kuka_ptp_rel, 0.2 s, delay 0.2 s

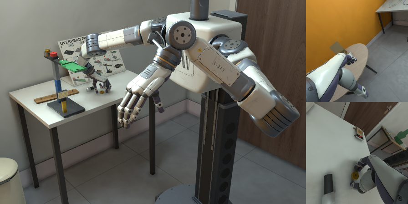R joints 72 41 134 53 44 72 -59, 186 -707 15, 0 0 -100, -94 34 0, 43, tips 15 18 124, 24 76 125, 6 76 125, -10 40 66, -22 40 59. L joints 69 64 -33 112 70 -99 35, 520 347 433, 0 0 -100, -100 0 0, 96, tips 15 12 123, 21 -106 124, 4 -106 125, -13 -107 122, -28 -104 102. Torso joints 712. Base. Camera 896 992 841, -48 -76 -45, -84 54 0

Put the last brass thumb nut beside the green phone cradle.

R: GRIP(30.2)
R: SET_thumb({thumb_x 0.0, thumb_y 1.3, thumb_z 0.0})
R: SET_index({index_x 0.0, index_y -2.0, index_z 0.0})
R: SET_middle({middle_x 0.0, middle_y -2.2, middle_z 0.0})
